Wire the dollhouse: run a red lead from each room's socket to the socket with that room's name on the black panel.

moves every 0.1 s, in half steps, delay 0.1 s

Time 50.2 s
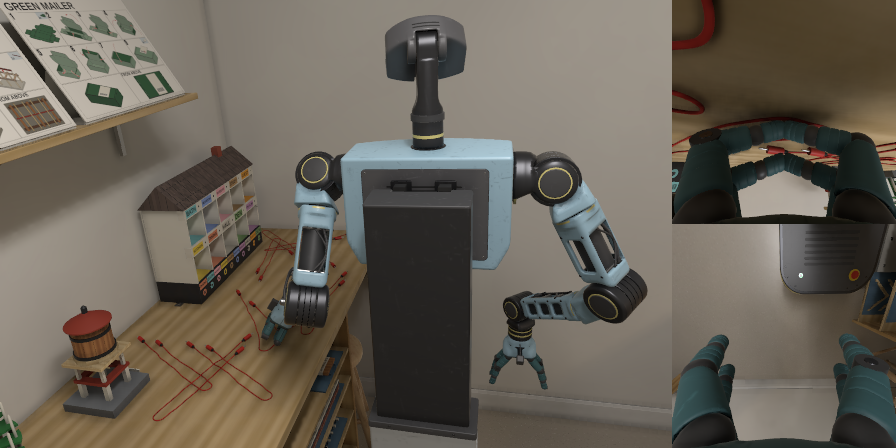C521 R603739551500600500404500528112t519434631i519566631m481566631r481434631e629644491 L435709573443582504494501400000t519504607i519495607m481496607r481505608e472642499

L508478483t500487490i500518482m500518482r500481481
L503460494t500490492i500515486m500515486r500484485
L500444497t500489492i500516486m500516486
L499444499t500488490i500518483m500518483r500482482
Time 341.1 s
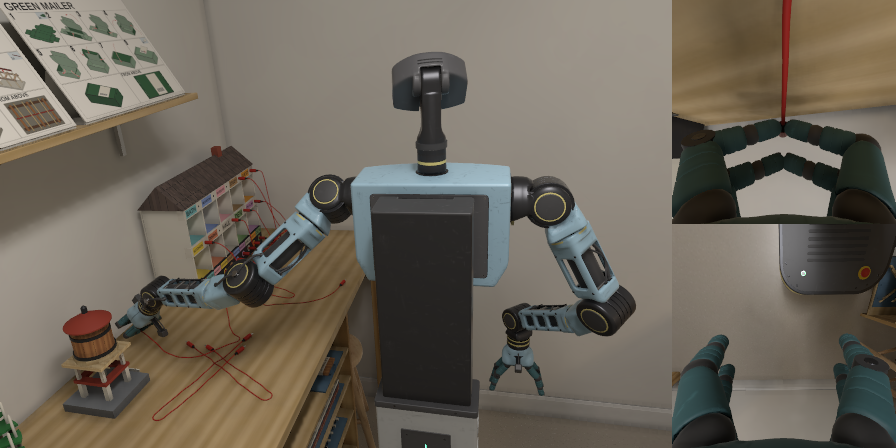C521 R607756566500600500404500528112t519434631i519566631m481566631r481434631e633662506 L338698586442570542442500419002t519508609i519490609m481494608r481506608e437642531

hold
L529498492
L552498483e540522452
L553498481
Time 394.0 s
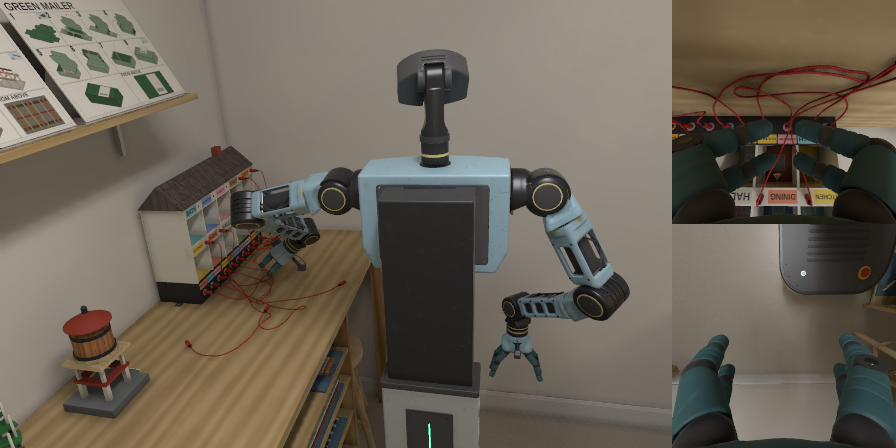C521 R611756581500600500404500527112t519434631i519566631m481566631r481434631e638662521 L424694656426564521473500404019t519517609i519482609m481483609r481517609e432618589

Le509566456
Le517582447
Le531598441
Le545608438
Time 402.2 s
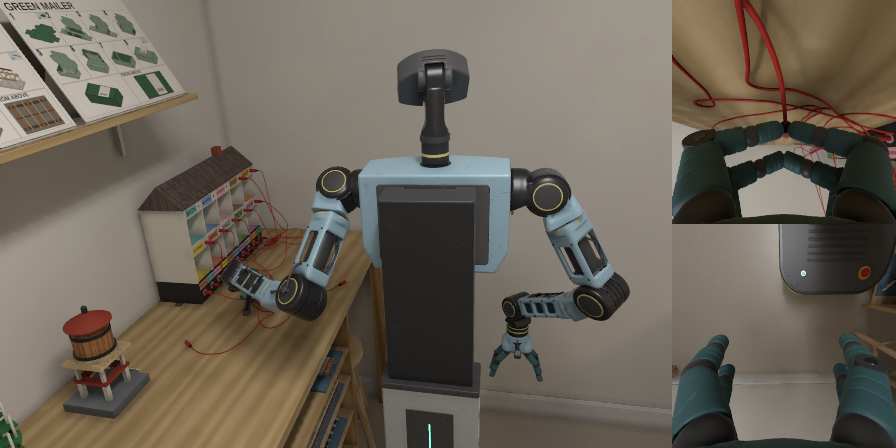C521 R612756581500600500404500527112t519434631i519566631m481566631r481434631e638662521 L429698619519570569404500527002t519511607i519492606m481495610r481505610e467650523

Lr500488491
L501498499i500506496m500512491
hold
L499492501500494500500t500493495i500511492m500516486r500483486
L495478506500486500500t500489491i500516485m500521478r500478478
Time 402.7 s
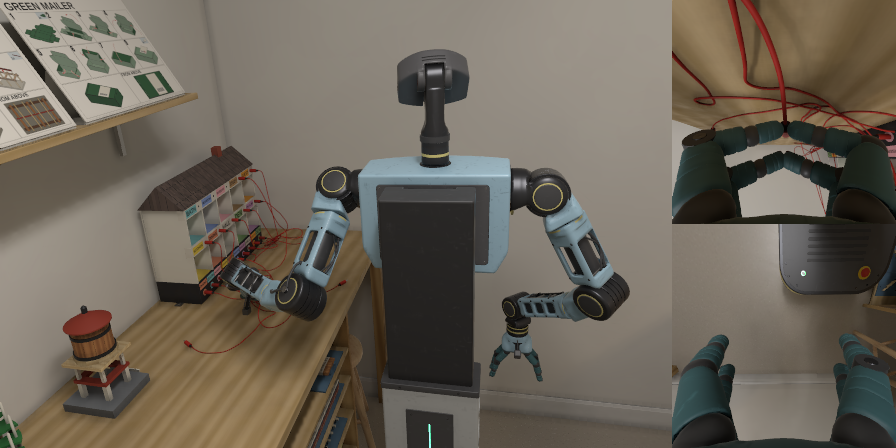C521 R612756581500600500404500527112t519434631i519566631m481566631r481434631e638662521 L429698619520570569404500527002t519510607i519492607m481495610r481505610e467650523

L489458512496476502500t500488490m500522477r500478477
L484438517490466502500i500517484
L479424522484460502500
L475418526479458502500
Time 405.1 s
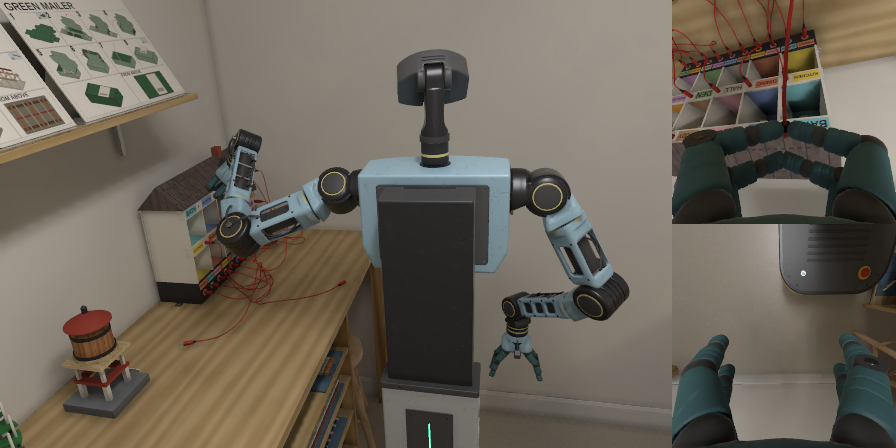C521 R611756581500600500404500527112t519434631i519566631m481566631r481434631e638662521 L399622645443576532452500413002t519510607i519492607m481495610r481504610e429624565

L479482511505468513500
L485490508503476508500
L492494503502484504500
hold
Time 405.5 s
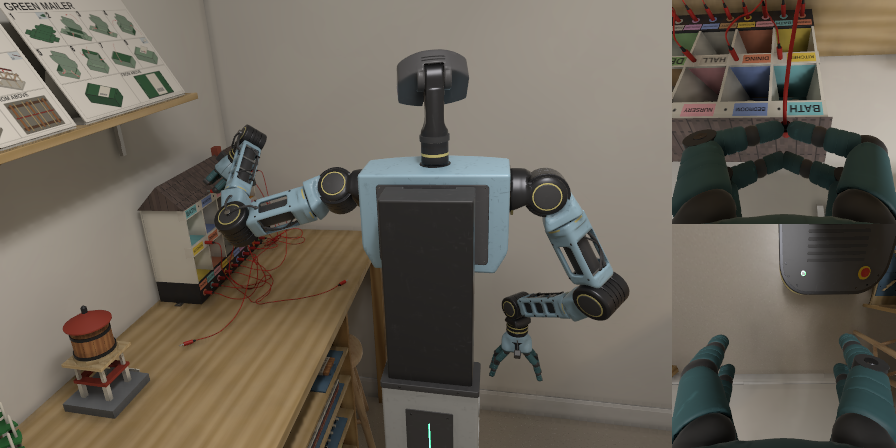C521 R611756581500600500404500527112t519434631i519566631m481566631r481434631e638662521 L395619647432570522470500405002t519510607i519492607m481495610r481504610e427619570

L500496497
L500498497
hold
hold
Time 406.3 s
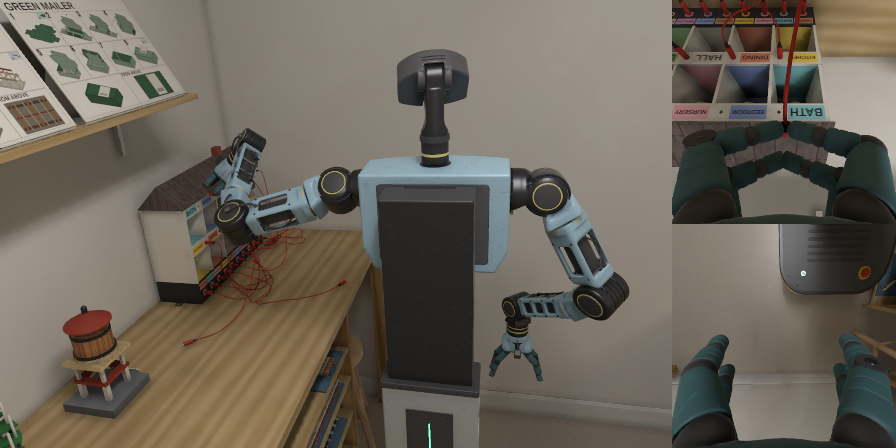C521 R612756581500600500404500527112t519434631i519566631m481566631r481434631e638662521 L393623649431570521471500404002t519510607i519492607m481495610r481504610e427619570

L474550519500510497500
L474540516500510497500
L478524512
L482514508500506500500
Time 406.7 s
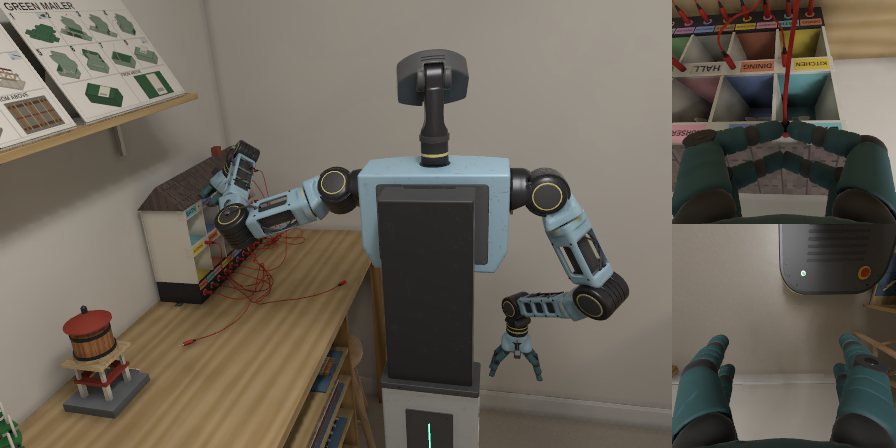C521 R611756581500600500404500527112t519434631i519566631m481566631r481434631e638662521 L389631652434571524466500406002t519510607i519492607m481495610r481504610e428621568

L487504505
L490500502500502500500
L490498502
L489498500
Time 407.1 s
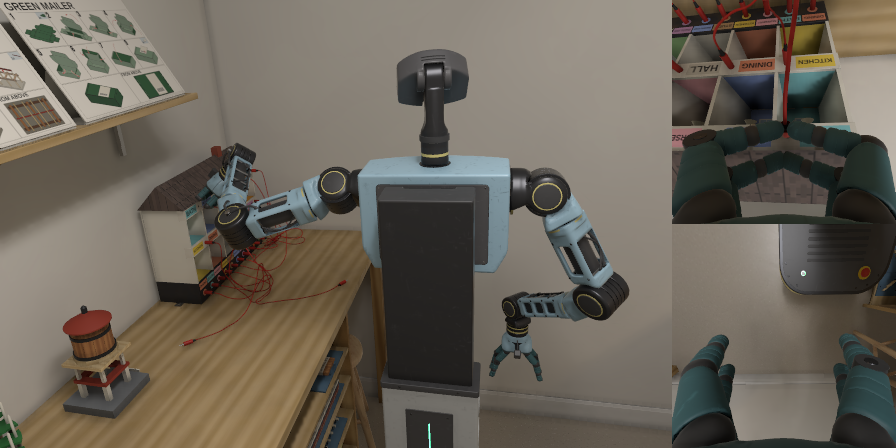C521 R611756581500600500404500527112t519434631i519566631m481566631r481434631e638662521 L386633654435571525464500407002t519510607i519492607m481495610r481504610e428621568

L487498502
L487498502
L487498502
L487498502
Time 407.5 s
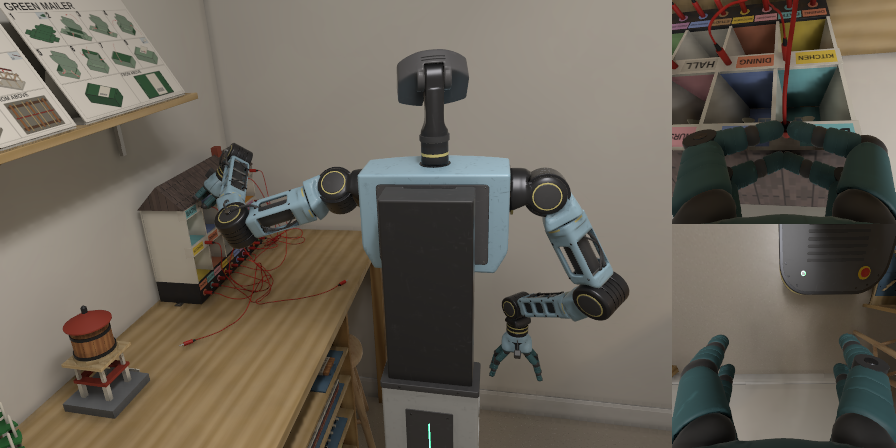C521 R612756581500600500404500527112t519434631i519566631m481566631r481434631e638662521 L384633654435571525464500407002t519510607i519492607m481495610r481504610e428620569

hold
hold
hold
L493500499505500510500i500519480m500523474r500478474
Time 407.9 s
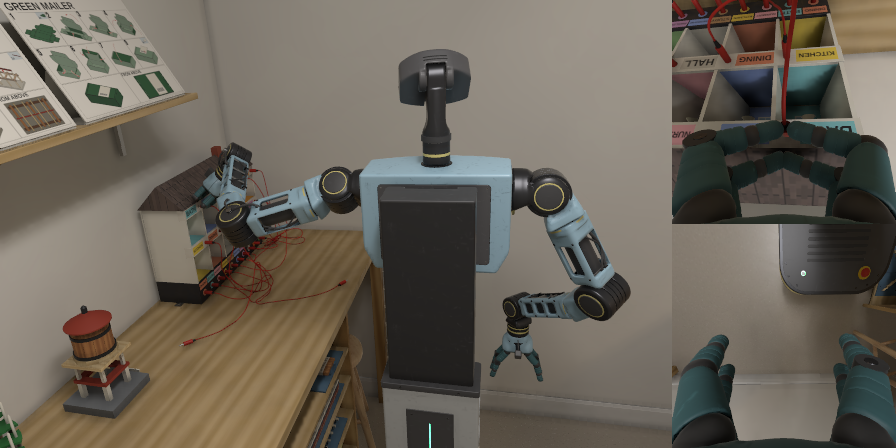C521 R612756581500600500404500527112t519434631i519566631m481566631r481434631e638662521 L383632654435571525464500407002t519510607i519492607m481495610r481504610e428620570

L497498497509500520500t500487489i500520479m500524473r500477473
L497496497514500529500i500520478m500524472r500477472
L496496499512500531500
L492500500509500522500e501506482
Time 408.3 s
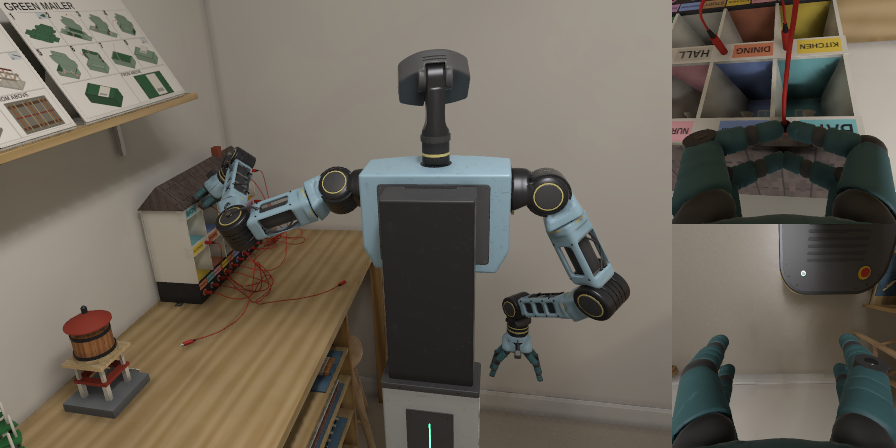C521 R612756581500600500404500527112t519434631i519566631m481566631r481434631e638662521 L383632655427563528464500407002t519510607i519492607m481495610r481504610e428622567

L486502500505500513500
L482504502
L479506502
L479508502
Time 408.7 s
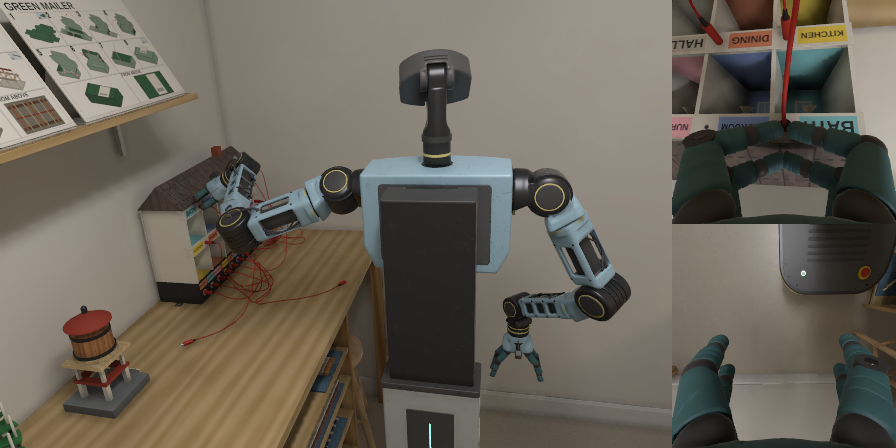C521 R612757581500600500404500527112t519434631i519566631m481566631r481434631e638662521 L382631655423556530464500407002t519510606i519492607m481495610r481504610e428622565

L477508503
L477506503
L477504503
hold
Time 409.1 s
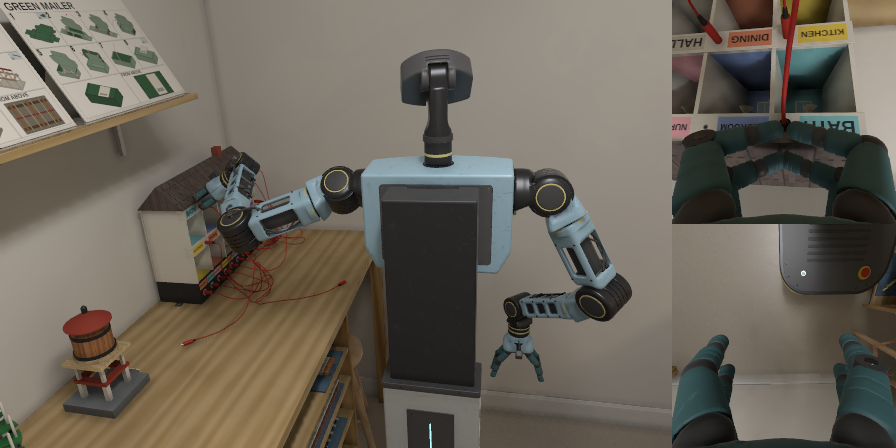C521 R612757581500600500404500527112t519434631i519566631m481566631r481434631e638662521 L382631655423556530464500407002t519510606i519492607m481495610r481504610e428622565

hold
hold
hold
L497502497
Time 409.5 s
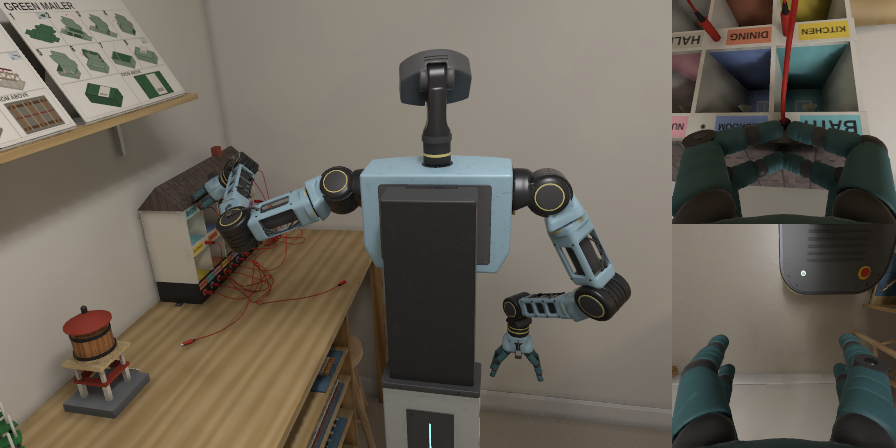C521 R612757581500600500404500527112t519434631i519566631m481566631r481434631e638662521 L381631655423556530464500407002t519510606i519492607m481495610r481504610e428622565

L507500496t500490492i500516485m500520480r500480480
L510498495t500496497i500506495m500508494r500492494
Lt500501500i500499500m500499500r500501500
L508498494t500503500i500497500m500497500r500503500
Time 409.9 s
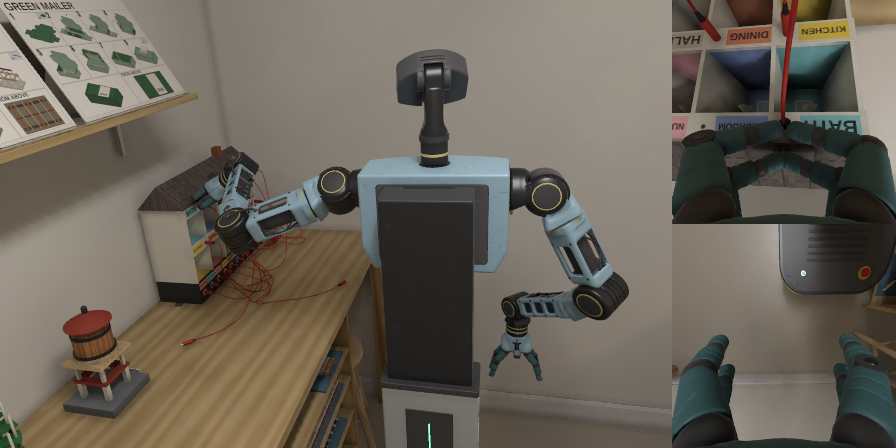C521 R611756581500600500404500527112t519434631i519566631m481566631r481434631e638662521 L381631655423556530464500407002t519510606i519491607m481495611r481505610e428622565

Lt500506500i500494500m500495499r500505499
Lt500507502i500491501m500489499r500511499
Lt500504502i500494501m500491499r500510499
Lt500502502m500493499
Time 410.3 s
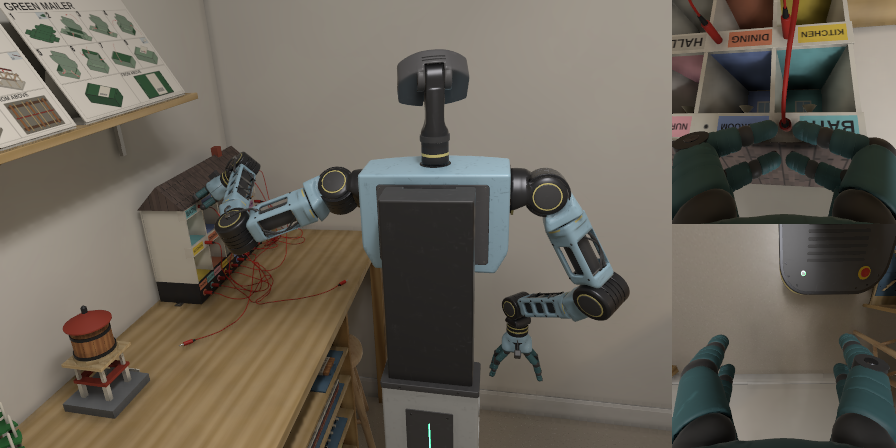C521 R612756581500600500404500527112t519434631i519566631m481566631r481434631e638662521 L382631655423556530464500407014t519516607i519485608m481488610r481512610e428623565

L503498497i500499501
L513492493499498499500t500500501
L525484491497494494500
L541476486497492492500
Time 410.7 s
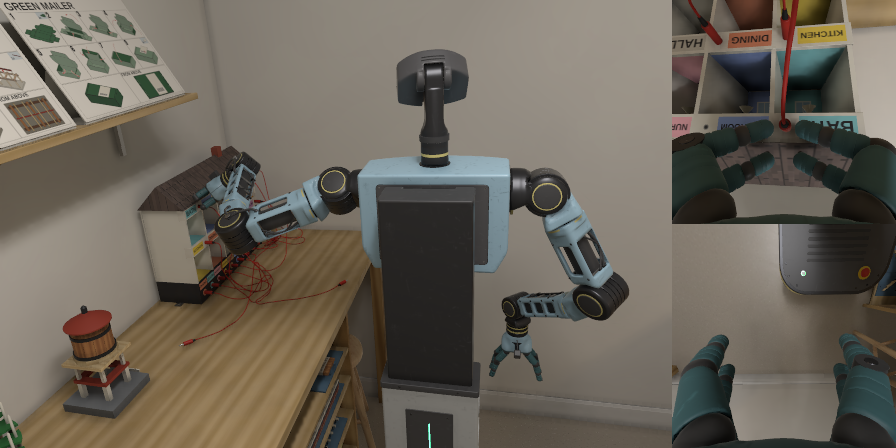C521 R611756581500600500404500527112t519434631i519566631m481566631r481434631e638662521 L383631654423557529464500407017t519517609i519483609m481483609r481517610e428623565

L552470483497490489500
L557466480497488489500
L556466479495488487500
L541476483
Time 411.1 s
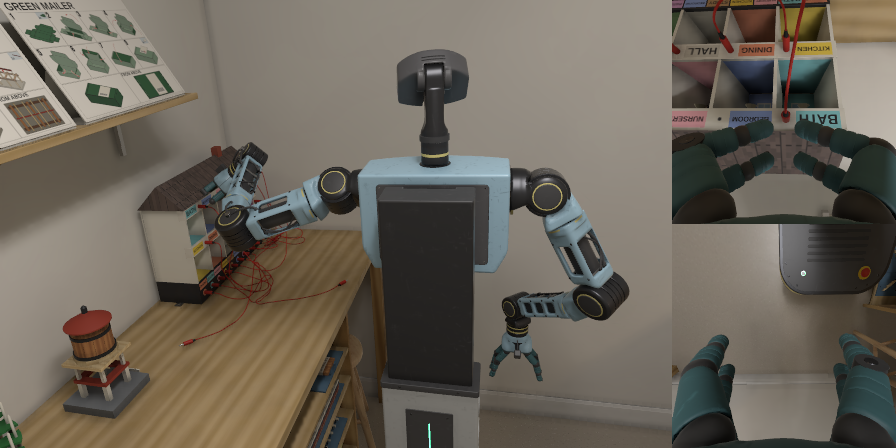C521 R612756581500600500404500527112t519434631i519566631m481566631r481434631e638662521 L391627652425562524470500405017t519517609i519483609m481483609r481517610e428621567

hold
hold
hold
hold
R501496499 L503494497e497486500
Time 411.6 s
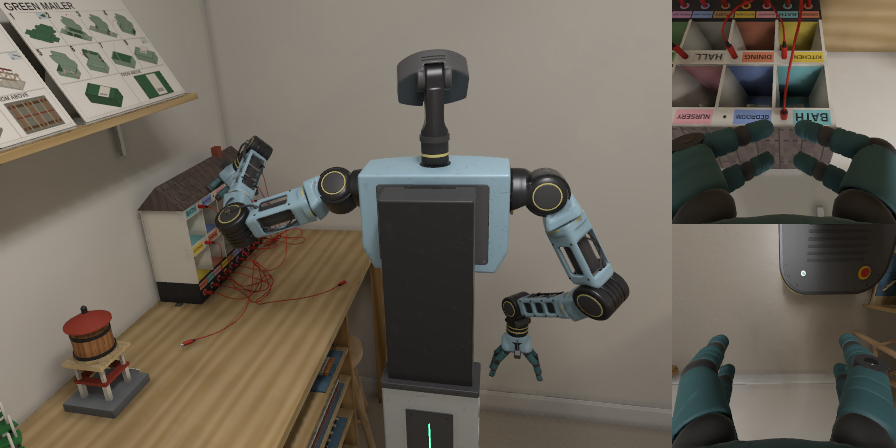C521 R611756581500600500404500527112t519434631i519566631m481566631r481434631e638662521 L395625650426564521472500404017t519517609i519483609m481483609r481517610e428620569

R501484499e500484500 L503480497e497474500
R501464499e500466500 L503462497e499460501
R501446499e501450499 L503444497e500448503
R501434499e504442498 L503432497e500442506
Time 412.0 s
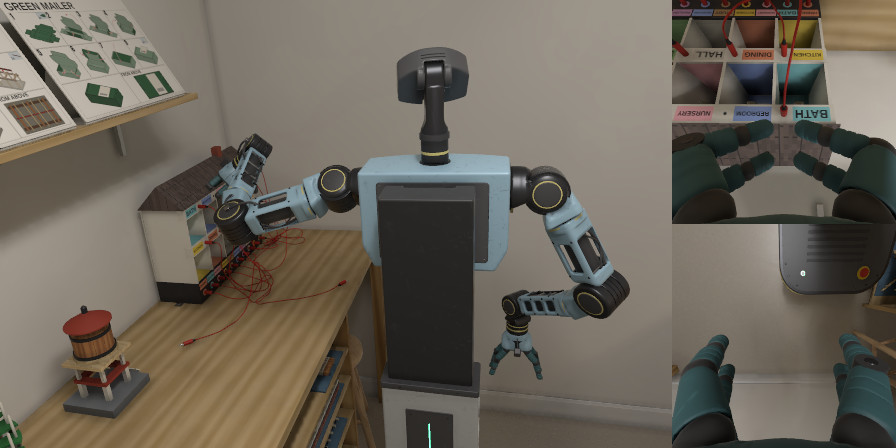C521 R611754581500600500404500527112t519434631i519566631m481566631r481434631e638660521 L395622650426564521472500404017t519517609i519483609m481483609r481517610e427617569

R501434499e504442498 L503432497e499440504
R501442499e501444499 L503438497e500444503
R501450499e499446501 L501448499e500446500
R501462499e493452504 L500460497e500450497
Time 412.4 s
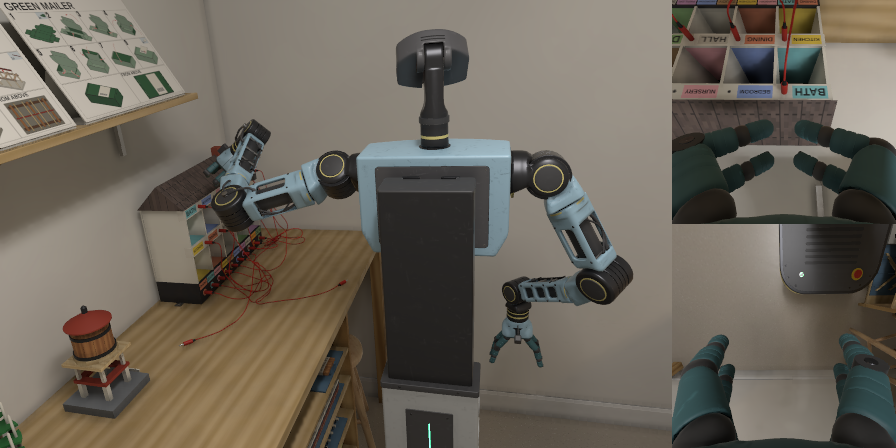C521 R611743581500600500404500527112t519434631i519566631m481566631r481434631e638650521 L395612650426564521472500404017t519517609i519483609m481483609r481517610e427608570

hold
hold
hold
hold
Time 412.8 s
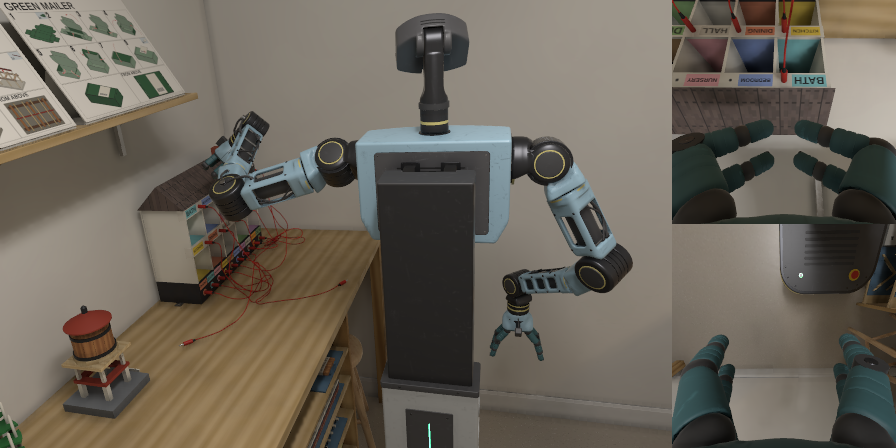C521 R611739581500600500404500527112t519434631i519566631m481566631r481434631e638644521 L394607650426564521472500404017t519517609i519483609m481483609r481517610e427601569

hold
Le509526511
Le519550523
Le529568536
L503498497500498500500e535572541
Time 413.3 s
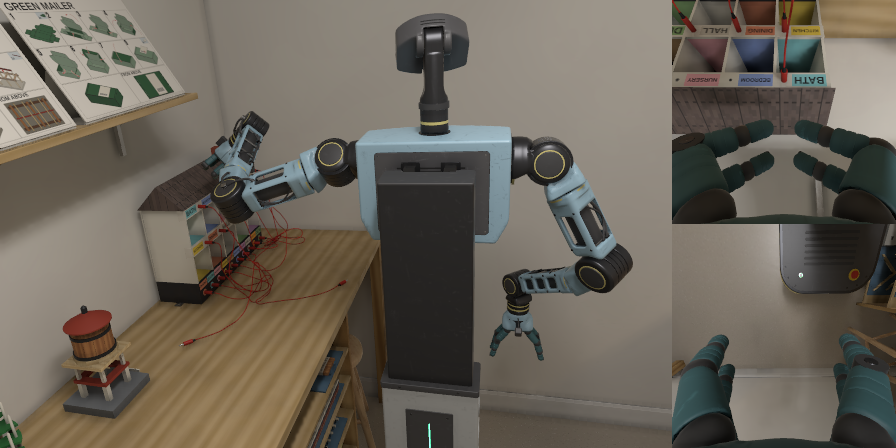C521 R611739581500600500404500527112t519434631i519566631m481566631r481434631e638644521 L394607650426564521472500404017t519517609i519483609m481483609r481517610e428605570

Le542572545
Le548570551
Le557568556
Le564566560
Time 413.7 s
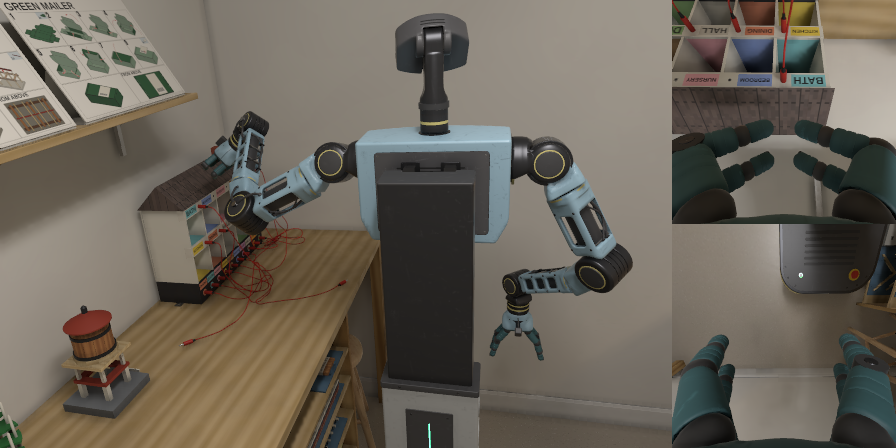C521 R611739581500600500404500527112t519434631i519566631m481566631r481434631e638644521 L394607650426565521473500404017t519517609i519483609m481483609r481517610e435617577

Le573560566
Le578554568
Le586544572
Le575532563
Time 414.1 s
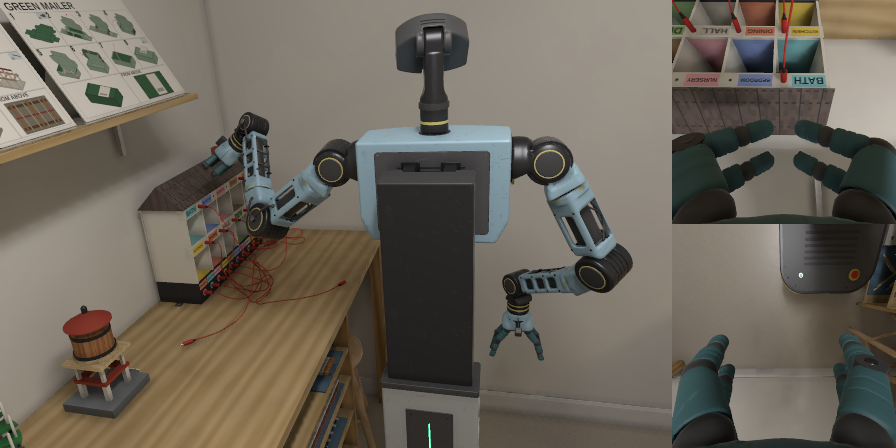C521 R611739581500600500404500527112t519434631i519566631m481566631r481434631e638644521 L395607650427565521473500404017t519517609i519483609m481483609r481517610e446627588

hold
hold
hold
hold
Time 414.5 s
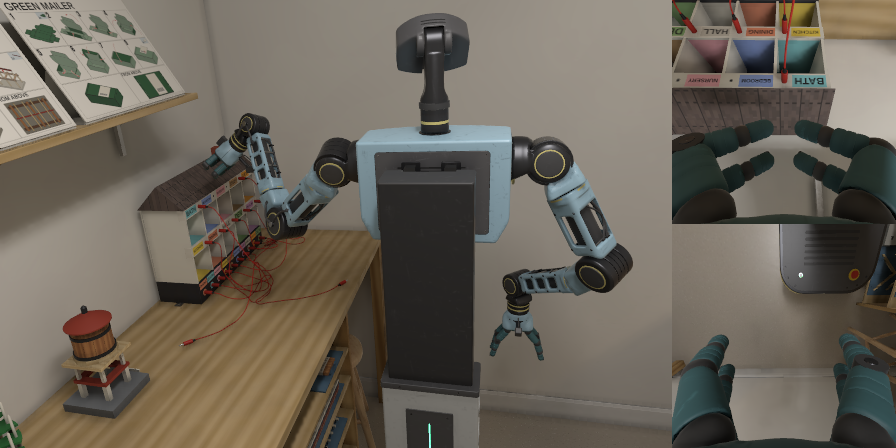C521 R612739581500600500404500527112t519434631i519566631m481566631r481434631e638644521 L395607651427565521473500404017t519517609i519483609m481483609r481517610e455631596

hold
hold
L498512482500492500500
L492528462501484499500
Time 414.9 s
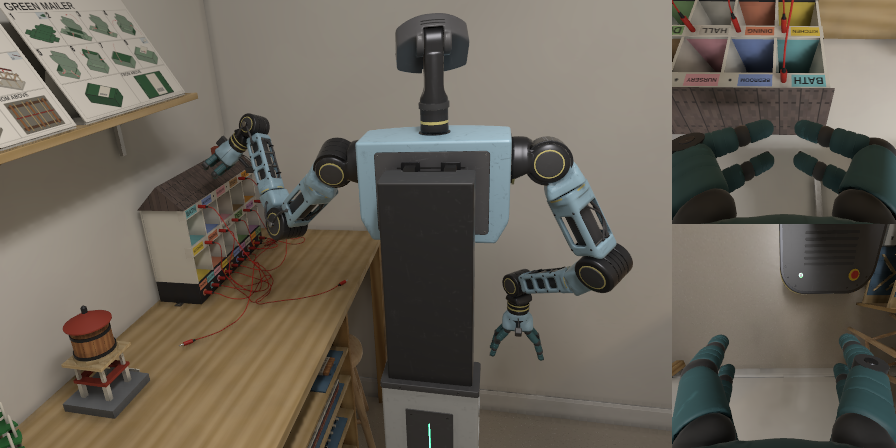C521 R612739581500600500404500527112t519434631i519566631m481566631r481434631e638644521 L395607650426564521473500404017t519517609i519483609m481483609r481517610e455631596

L483552437500474497500
L478570419500470497500
L476582409500468497500
L475590405499470499500
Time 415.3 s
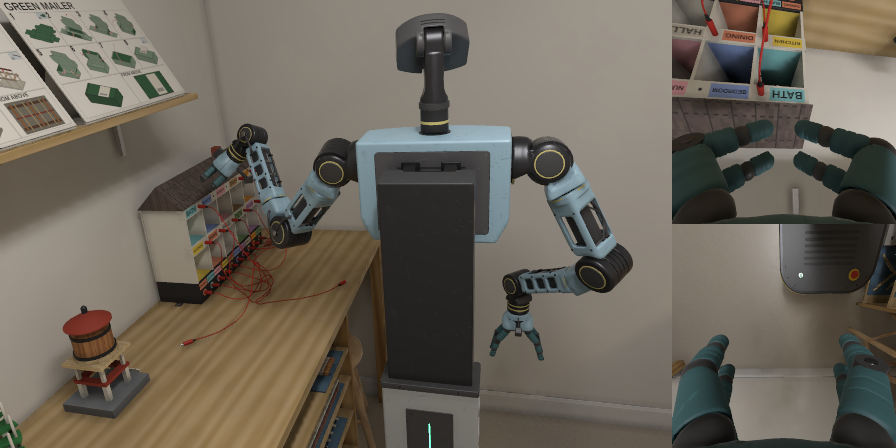C521 R611739581500600500404500527112t519434631i519566631m481566631r481434631e638644521 L392616641425565511486500401017t519517609i519483609m481483609r481517610e458635591

L476592406499472499500
L476594406499472499500
L477594407500474497500
L477596407500476497500
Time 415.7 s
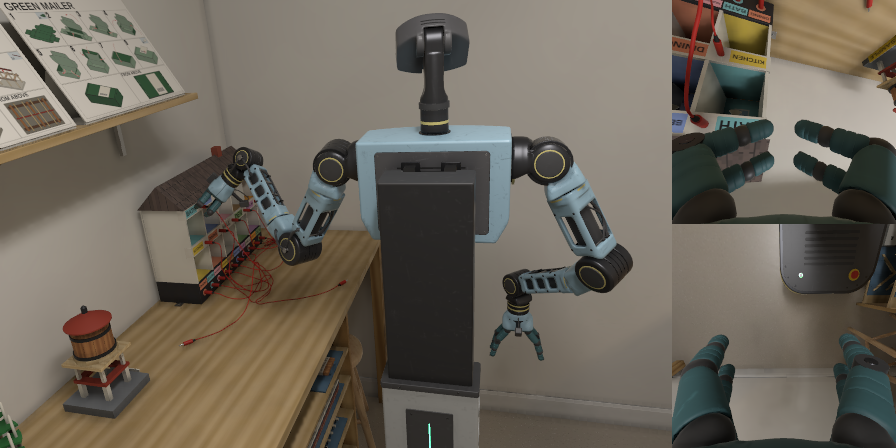C521 R612739581500600500404500527112t519434631i519566631m481566631r481434631e638644521 L388631625425566499502500400017t519517609i519483609m481483609r481517610e464643581

L476596409500476497500
L478598410500476497500
L478598410500476497500
L478600413499478499500
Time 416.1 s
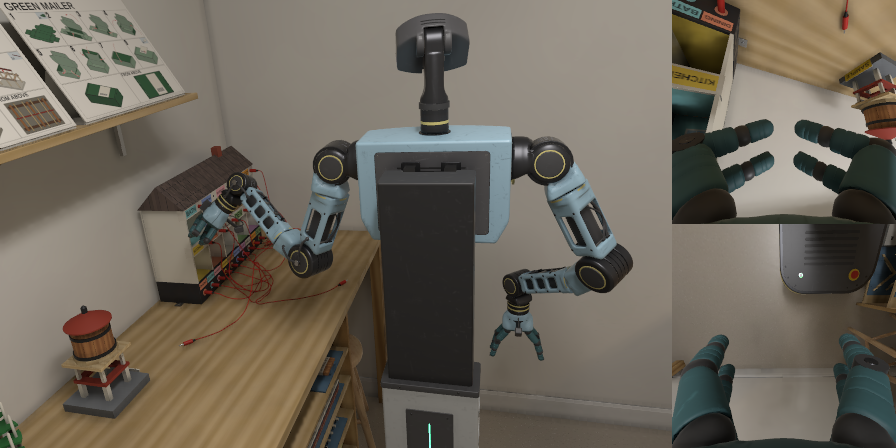C521 R612739581500600500404500527112t519434631i519566631m481566631r481434631e638644521 L383648610427567489515500401017t519517609i519483609m481483609r481517610e471648572

L479600414499478499500
L479602417499478499500
L481604419501476499500
L481606421501476499500
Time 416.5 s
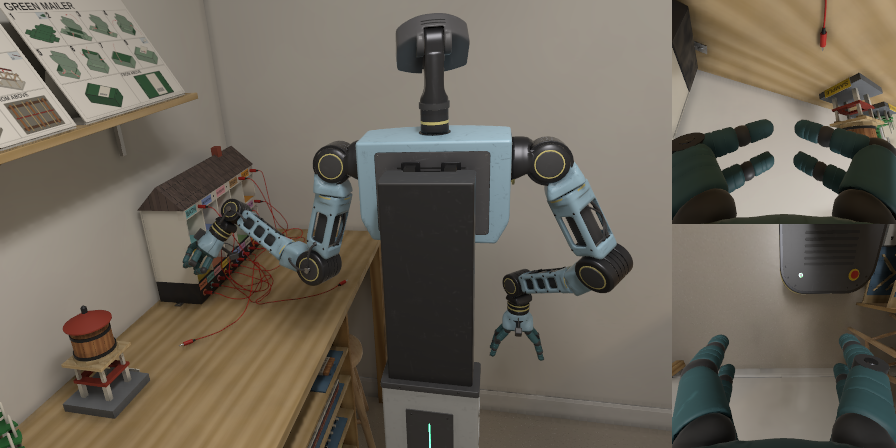C521 R612739581500600500404500527112t519434631i519566631m481566631r481434631e638644521 L380665596430568479528500404017t519517609i519483609m481483609r481517610e477650565

L484608424501476499500
L484608430501476499500
L485602437501476499500
L489590448501478499500
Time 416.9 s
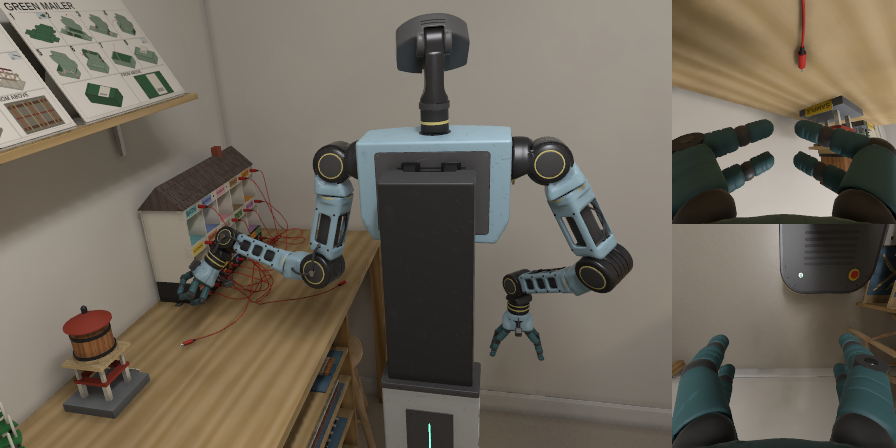C521 R612739581500600500404500527112t519434631i519566631m481566631r481434631e638644521 L377683583434569470541500409017t519517609i519483609m481483609r481517610e479651562

L492570462501484499500
L496550475501488499500
L500528486
hold
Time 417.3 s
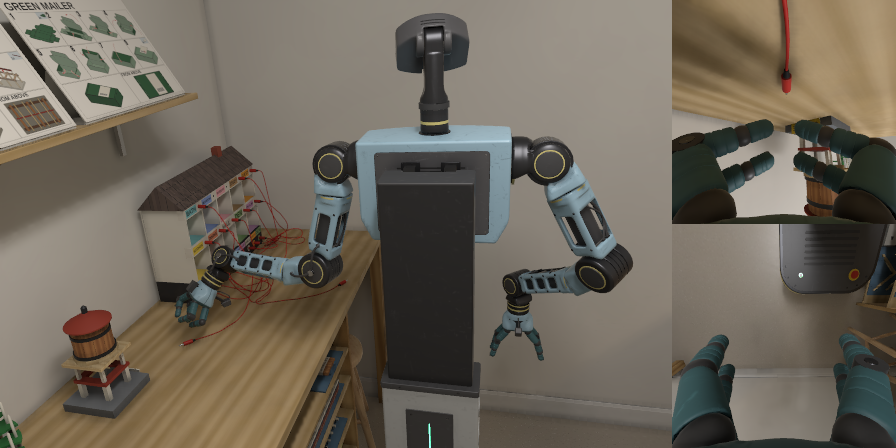C521 R611739581500600500404500527112t519434631i519566631m481566631r481434631e638644521 L375695577437569464550500413017t519517609i519483609m481483609r481517610e478650562

hold
hold
L501526499500498500500
L501554499
L501566499499498499500
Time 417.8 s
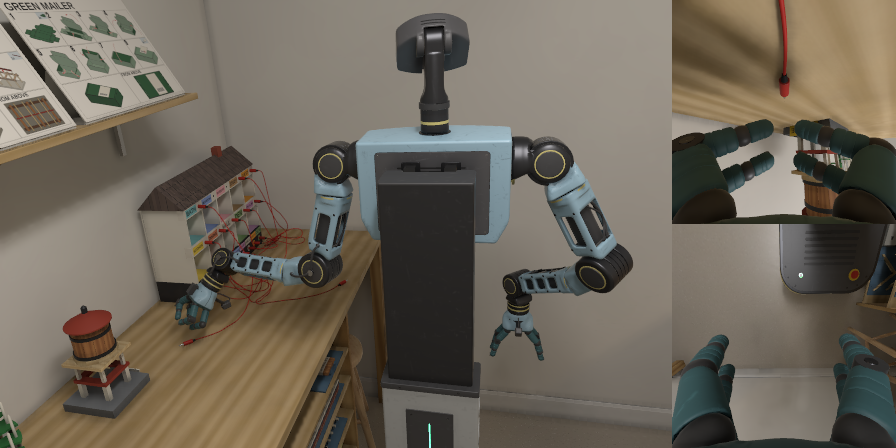C521 R612739581500600500404500527112t519434631i519566631m481566631r481434631e638644521 L375696577438569464551500414017t519517609i519483609m481483609r481517610e478650562

L503560500499498499500
L503542500
L503528500
hold
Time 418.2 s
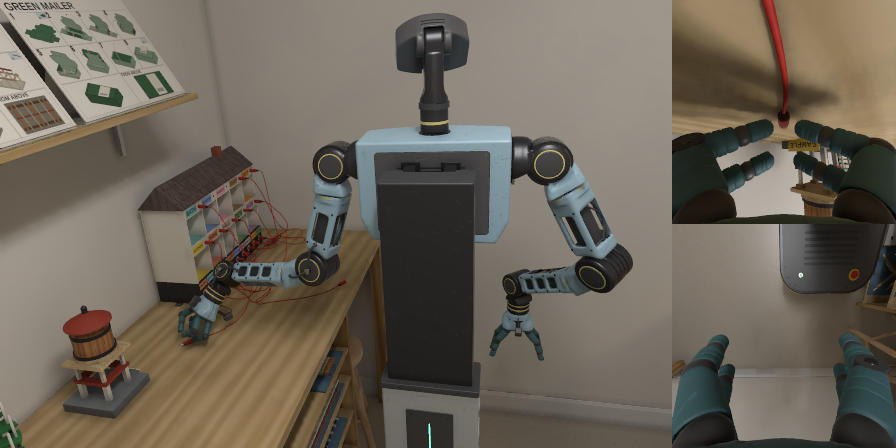C521 R611739581500600500404500527112t519434631i519566631m481566631r481434631e638644521 L375706577439569462552499415017t519517609i519483609m481483609r481517610e476650564

hold
L501502499
Lt500495500i500505500m500505500r500494499
hold
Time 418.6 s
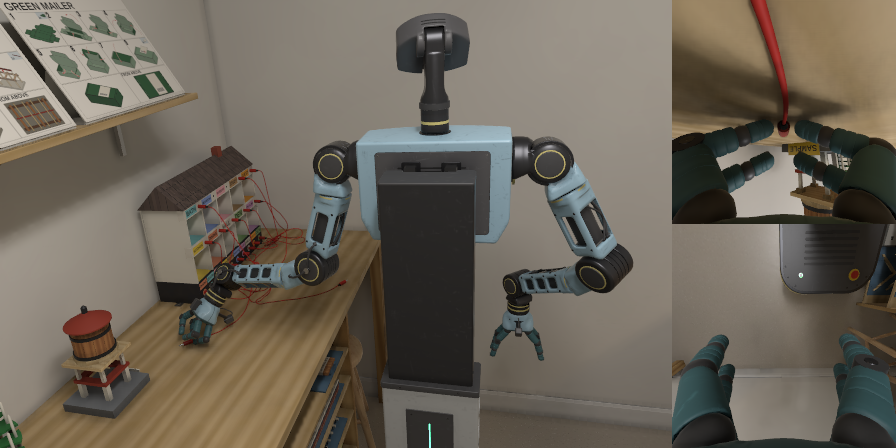C521 R612739581500600500404500527112t519434631i519566631m481566631r481434631e638644521 L376708577439569462552500415017t519517609i519483609m481483609r481517610e475650564

Lm500505500
Lt500495500i500505500m500505500r500495500
Li500504501m500505500r500495501
Lt500495501i500504501m500505500
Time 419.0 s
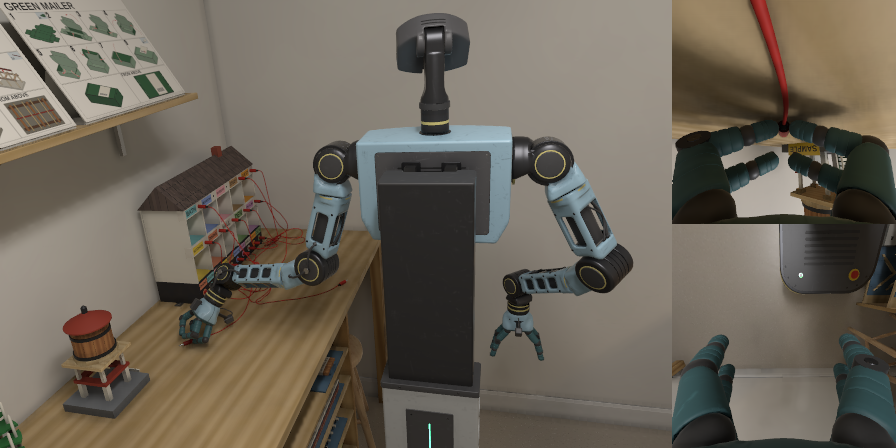C521 R612739581500600500404500527112t519434631i519566631m481566631r481434631e638644521 L376708577439569462552500415007t519511609i519488609m481488609r481511609e475650564

Lt500499500i500500501m500505500r500495500
Lm500503500r500497500
Lt500498498i500504497m500503497r500497497
Lt500496497i500508495m500505495r500494495
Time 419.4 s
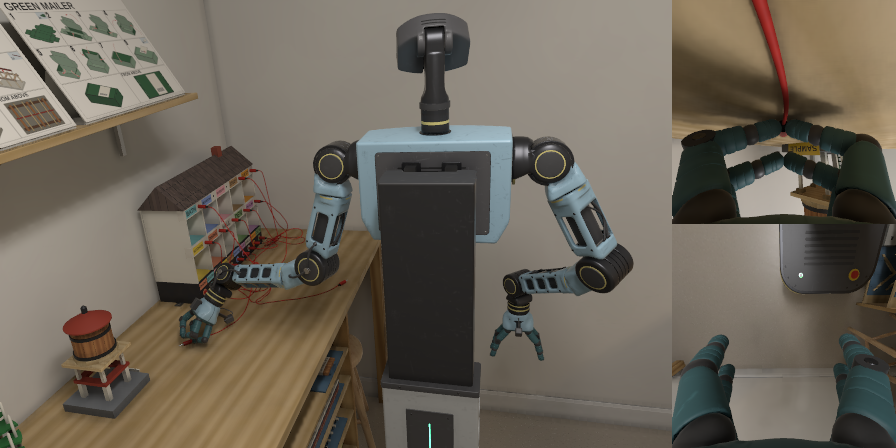C521 R612739581500600500404500527112t519434631i519566631m481566631r481434631e638644521 L376708577439569462552500415003t519509609i519490609m481493609r481507610e475650564

L500500497t500494495i500510493m500508492r500492492
L501492499t500494496m500507494r500493494
L501484499
L500468500i500508494m500505496r500495496
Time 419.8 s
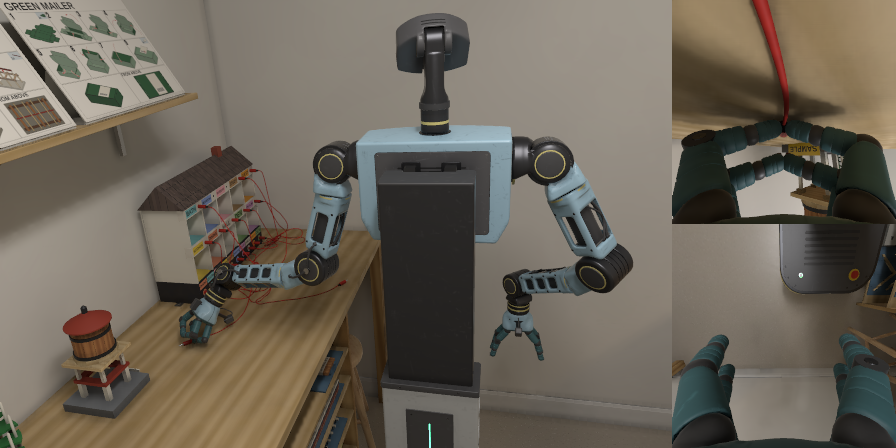C521 R612739581500600500404500527112t519434631i519566631m481566631r481434631e638644521 L376708577439570462552499415002t519509609i519490609m481494607r481505607e475650564

L501458499t500496498i500506497m500503499r500497498
L500450497t500497498i500505497m500502499r500498499
L500452497
L500466497
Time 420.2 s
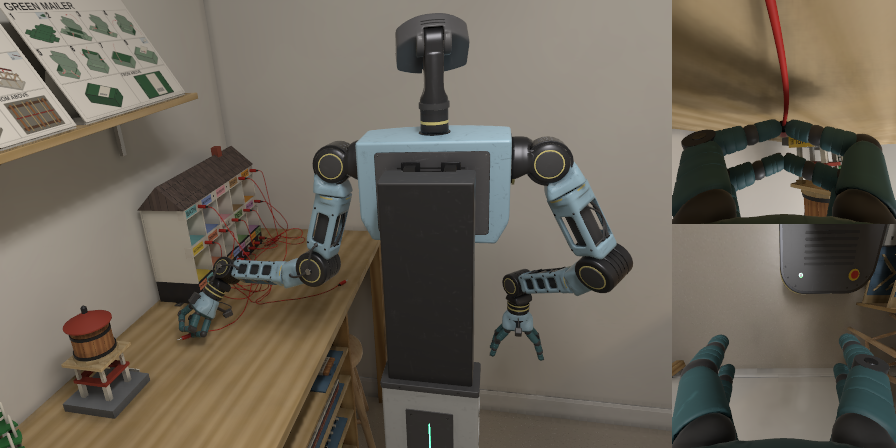C521 R612739581500600500404500527112t519434631i519566631m481566631r481434631e638644521 L376702577439570462552499414002t519509609i519490609m481494608r481506608e476650563

hold
hold
hold
hold
hold
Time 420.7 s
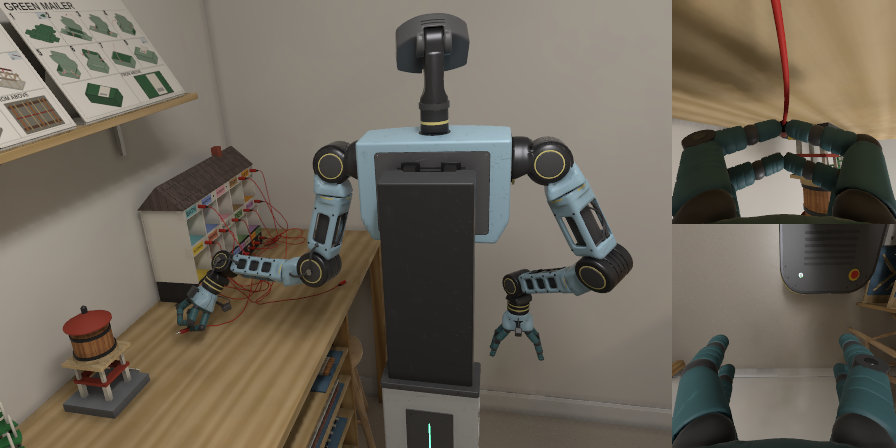C521 R612739581500600500404500527112t519434631i519566631m481566631r481434631e638644521 L375698577439569462552499415002t519509609i519490609m481494608r481506608e477650563

L500500500
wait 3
L505478510500502500500i500506496m500503498r500496497
L506452520500506500500t500494496i500509493m500507495r500493495
L511420535500512500500t500493495i500511492m500508494r500492493
L516398548500516500500i500512491m500509493r500491493
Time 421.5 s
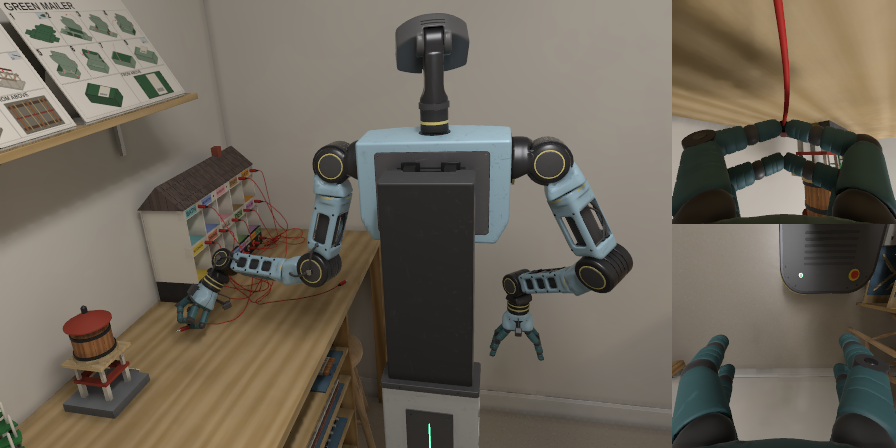C521 R611739581500600500404500527112t519434631i519566631m481566631r481434631e638644521 L376695578438569463551499414002t519509609i519490609m481494608r481506608e477650563

L519386559501516501500t500491493i500514489m500511491r500489491
L520384566501516501500t500490491i500516486m500512489r500487489
L522386570500516500500t500488490i500518484m500514487r500486487
L523388574500516500500t500487489i500519482m500515485r500485485
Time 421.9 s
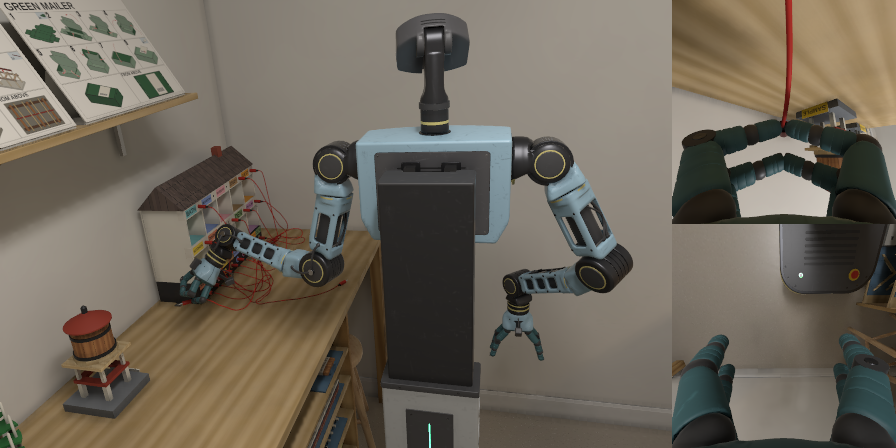C521 R612739581500600500404500527112t519434631i519566631m481566631r481434631e638644521 L378678587435570469543500410002t519508609i519490609m481495607r481505607e478651564

L525392579500516500500t500486488i500521480m500517484r500483483
L526394580500516500500t500486487i500521479
L528396584500516500500
L528398587500516500500
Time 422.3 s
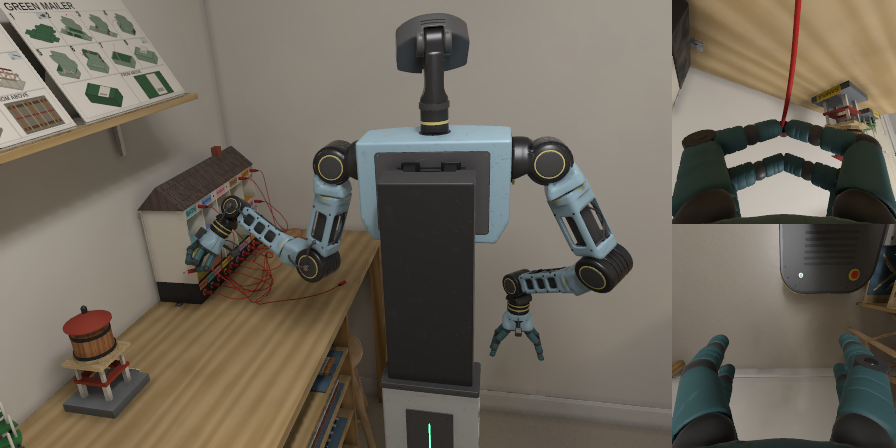C521 R612739581500600500404500527112t519434631i519566631m481566631r481434631e638644521 L382660600433570475534500406002t519508609i519491609m481495607r481504607e476650570

L528402590500516500500
L530404591500516500500
L531408592500518500500
L531410595500518500500
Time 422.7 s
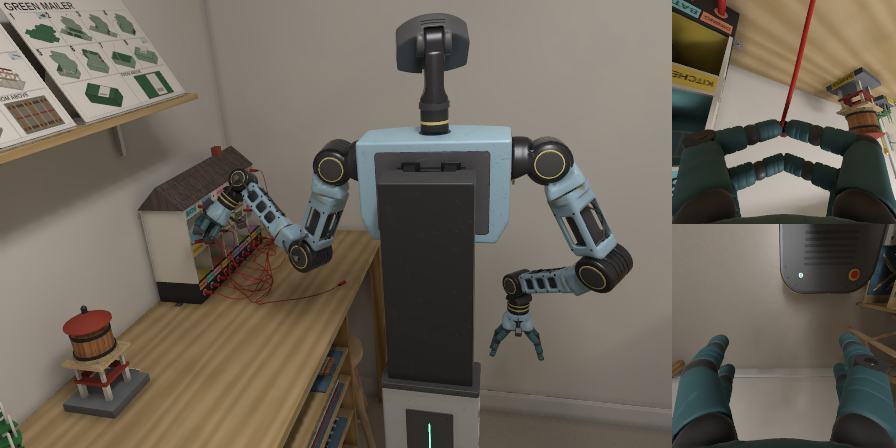C521 R612739581500600500404500527112t519434631i519566631m481566631r481434631e638644521 L387644615431570481526500403002t519508609i519491609m481495607r481504607e470646579

L533414597500518500500e487462581
L534418601500516500500e510458600
L534422604503518500500e536452614
L536424608501518501500t500487489i500519482m500515486r500485485e539446608
